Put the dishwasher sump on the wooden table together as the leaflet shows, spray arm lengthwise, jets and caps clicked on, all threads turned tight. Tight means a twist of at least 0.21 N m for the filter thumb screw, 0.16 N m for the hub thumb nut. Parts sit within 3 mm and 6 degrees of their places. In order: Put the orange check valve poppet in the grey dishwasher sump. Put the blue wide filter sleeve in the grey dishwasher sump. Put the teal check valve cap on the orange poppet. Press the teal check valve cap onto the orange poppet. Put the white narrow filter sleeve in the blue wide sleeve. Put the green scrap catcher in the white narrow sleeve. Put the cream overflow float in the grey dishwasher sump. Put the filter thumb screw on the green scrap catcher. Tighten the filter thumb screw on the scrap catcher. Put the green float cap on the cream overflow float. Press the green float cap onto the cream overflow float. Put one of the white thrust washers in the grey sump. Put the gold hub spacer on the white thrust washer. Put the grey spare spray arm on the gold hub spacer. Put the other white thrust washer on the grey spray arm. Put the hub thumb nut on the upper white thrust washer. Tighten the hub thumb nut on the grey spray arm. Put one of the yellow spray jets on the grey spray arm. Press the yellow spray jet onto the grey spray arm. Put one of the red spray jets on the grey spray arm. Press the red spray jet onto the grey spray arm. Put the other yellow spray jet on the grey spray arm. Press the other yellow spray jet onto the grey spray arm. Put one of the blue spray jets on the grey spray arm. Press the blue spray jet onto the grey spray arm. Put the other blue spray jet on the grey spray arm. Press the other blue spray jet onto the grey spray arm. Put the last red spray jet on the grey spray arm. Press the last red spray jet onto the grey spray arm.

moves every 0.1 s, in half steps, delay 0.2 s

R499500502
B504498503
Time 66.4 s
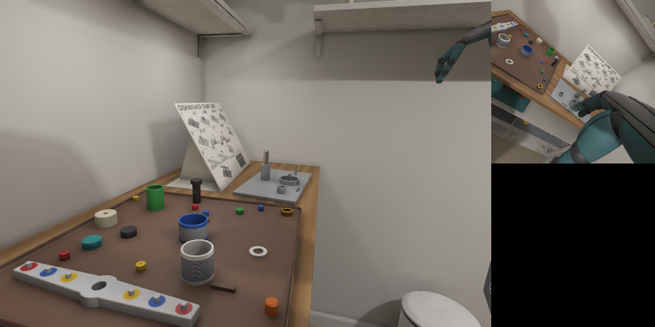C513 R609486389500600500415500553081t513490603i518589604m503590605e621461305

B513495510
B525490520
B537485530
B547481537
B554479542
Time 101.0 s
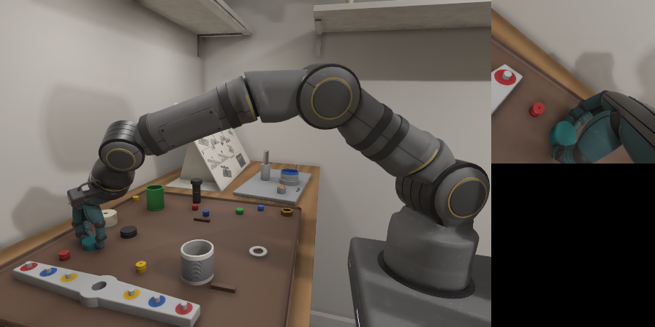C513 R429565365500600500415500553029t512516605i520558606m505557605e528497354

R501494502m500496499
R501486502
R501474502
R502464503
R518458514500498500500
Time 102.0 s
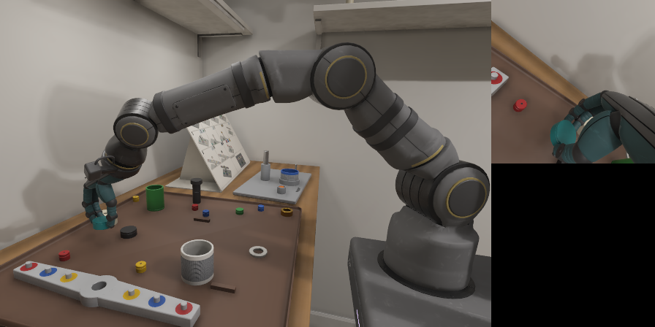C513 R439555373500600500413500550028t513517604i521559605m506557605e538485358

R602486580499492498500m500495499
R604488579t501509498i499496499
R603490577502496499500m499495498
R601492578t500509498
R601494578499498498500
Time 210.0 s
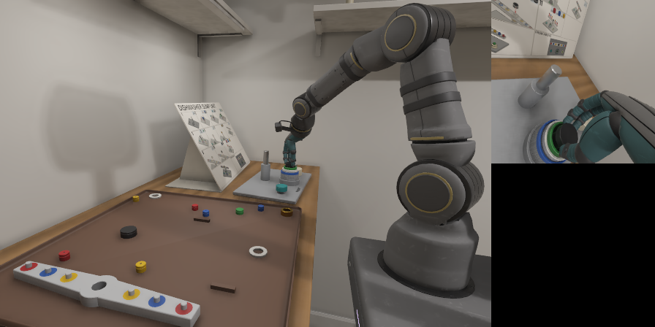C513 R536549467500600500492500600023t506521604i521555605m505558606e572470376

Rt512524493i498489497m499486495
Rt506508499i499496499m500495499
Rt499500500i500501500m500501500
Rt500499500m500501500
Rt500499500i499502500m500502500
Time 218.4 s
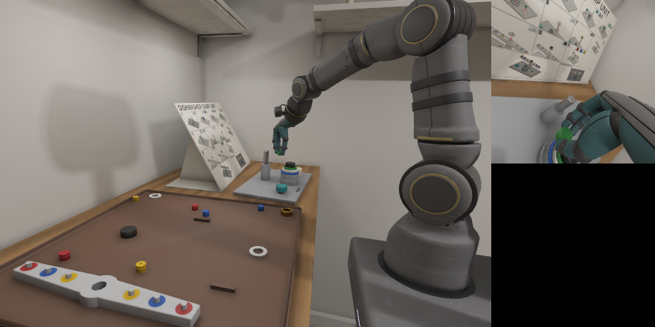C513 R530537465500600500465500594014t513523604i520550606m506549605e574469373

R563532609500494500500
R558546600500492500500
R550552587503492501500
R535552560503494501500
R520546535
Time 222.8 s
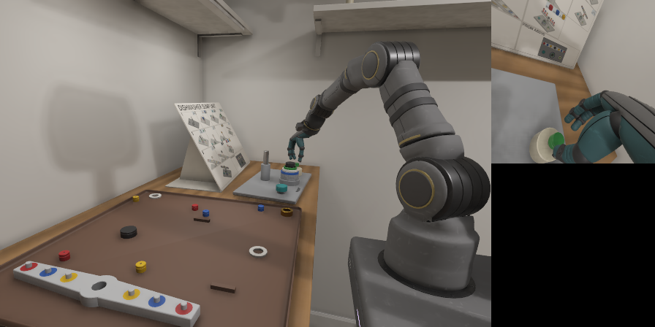C513 R546550495500600500459500591032t512516604i520562606m505561605e572481398

R492500514
hold
R499500503
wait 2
R500508500
R499516498
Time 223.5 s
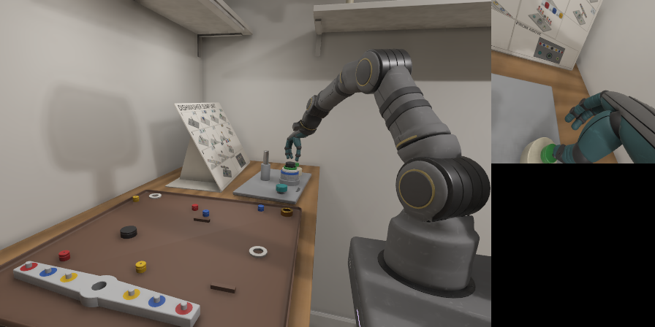C513 R544551498500600500459500591033t512516604i520562606m505561605e571483401

R500524500
R498526501
R498534501
R498542501
R498540501t500503501
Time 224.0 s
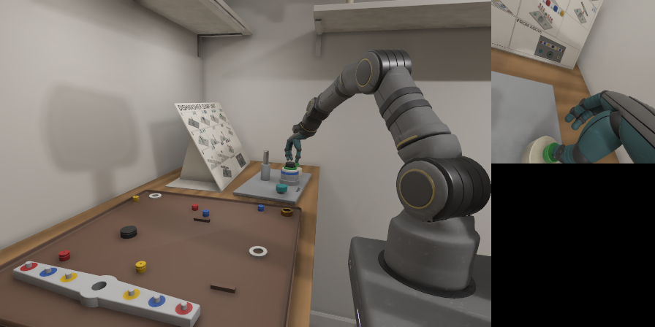C513 R544552498500600500459499591033t513516604i520562606m505561605e571484402

R498538501t501503501
R498518501
R498500501
R497496502t501502501
R498498501
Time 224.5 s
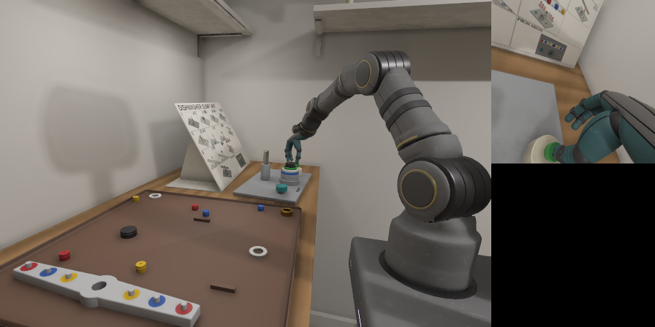C513 R544553498500600499460501591032t512517604i520562606m505561605e570484402

R498510501
R498524501
R498536501
R498544501
R498546501t500502500
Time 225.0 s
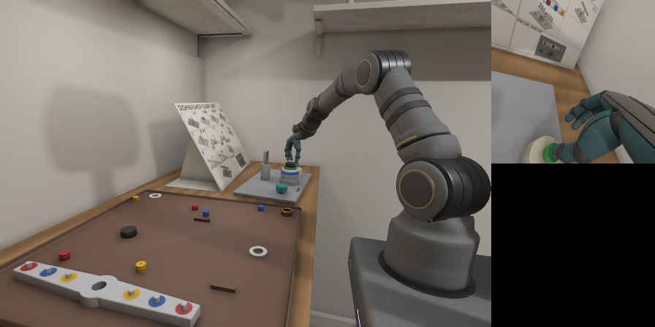C513 R544552498500600500459499591032t513517605i520562606m505561605e571484402

R497542502t500501500
R497528502
R498510501t500501500
R498496501
R498486501t500500501
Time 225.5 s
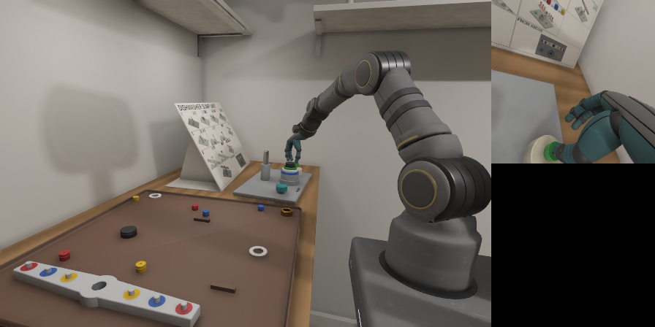C513 R544553498500600499459501591031t513518604i520562606m505561605e570484402

R499484498
R502488492t500499500
R508494479
R514498470
R512504474
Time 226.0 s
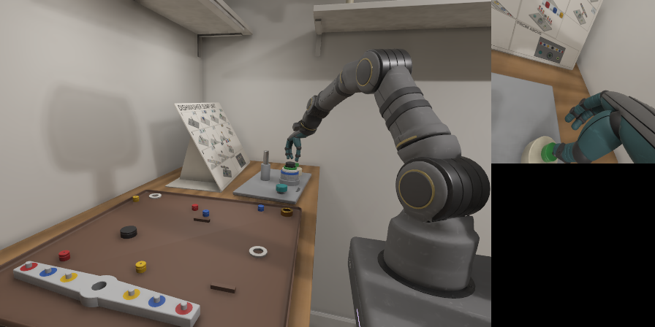C513 R545551497500600500459500591031t513518605i520562606m505561605e571482400

R507512484
R500524493
R498530497
R497524499
hold
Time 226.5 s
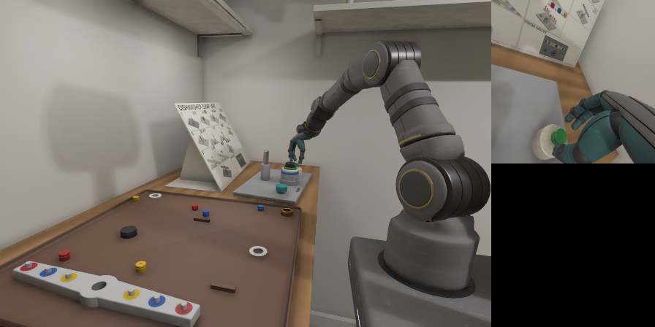C513 R547553493500600500459500591032t513517604i520562606m505561605e573480398

hold
R500500500
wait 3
Rt500505500i500493500m501495500
hold
Ri500493499m500495500
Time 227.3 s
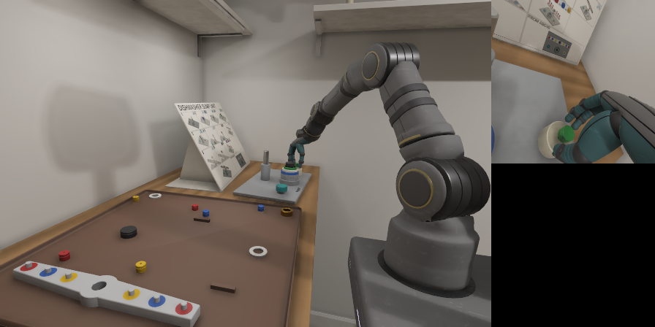C513 R547555493500600500459500591030t513518604i520561606m505560605e573480398

Rt500504500i500493499m500494500
Rt500504500i500494500m500494500
Rt500504500i500495500m500494500
Rt500504500i499501500m500499500
Rt500501500i499498500m500498499
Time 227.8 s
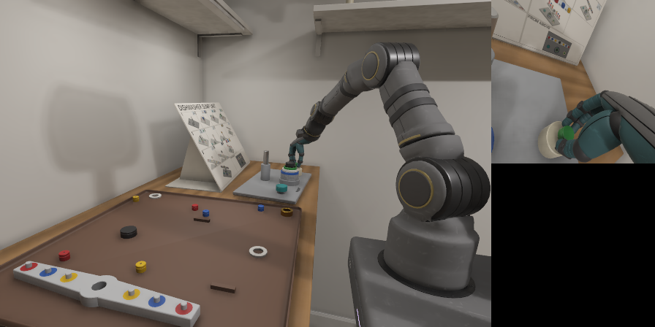C513 R546555493500600500459500591015t513525605i521551606m506552606e573480398

Rt500505499i499496499m500496498
Ri499495498
R500498500
R500494500
R500492500i500497499
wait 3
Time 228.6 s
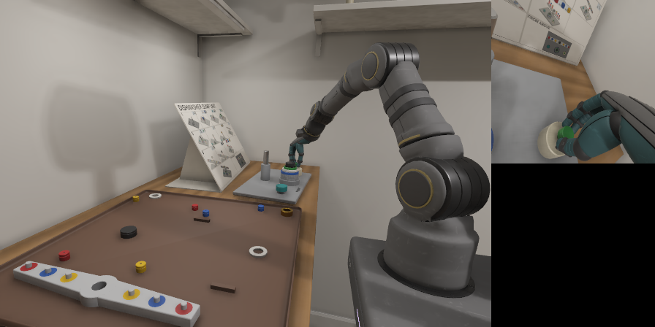C513 R546555493500600500459500591014t513525605i520551605m506552606e573480398

R499498498t500502499i499498499m500498499
R499500498t500501500i499500500m500500499
Rt500499500i500501500m500501500
R500494500t500498500i500502500m500502500
R499478498t500497500i500502500m500502500
R497460495t500497500i500503500m500503500
R484442475498496501500t500495500i500507500m500507500
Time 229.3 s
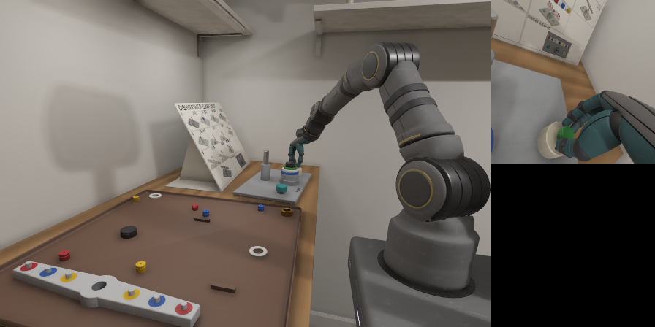C513 R547555493500600500459500591018t513523605i520553605m506554606e573480398

R469432454498494501500i500506500m500506500
R455432429499492503500t500498500m500503500
R448442410498490504500
R444462396498488504500
R446480387496488505500
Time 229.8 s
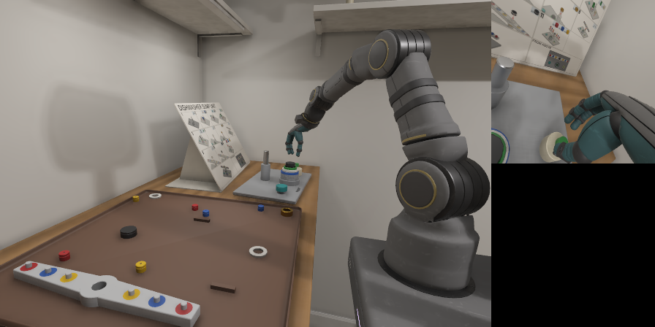C513 R541541483499600500456499590029t513518605i520560605m506560606e573473386

R451494384496486505500
R456504381495486503500
R462516380495486503500
R468524381495486503500
R477532387496484505500
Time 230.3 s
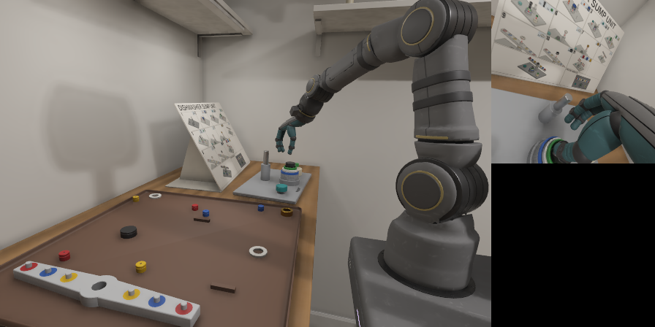C513 R530538457495600497447500585029t513518605i520560605m506560606e579468367

R483534397498486504500
R488534420497488502500
R493530443
R496520472497496499500
hold
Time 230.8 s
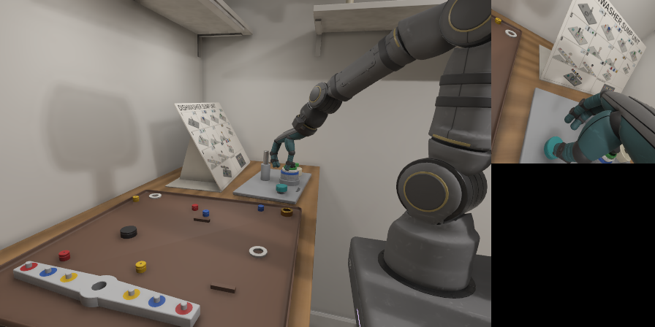C513 R525545433493600495438500579029t513518605i520560605m506560606e586468356

hold
hold
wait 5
Rt500499500i500501500m499499499
Rt500493501i499509502m499491494
Rt500483501i497518501m498481482
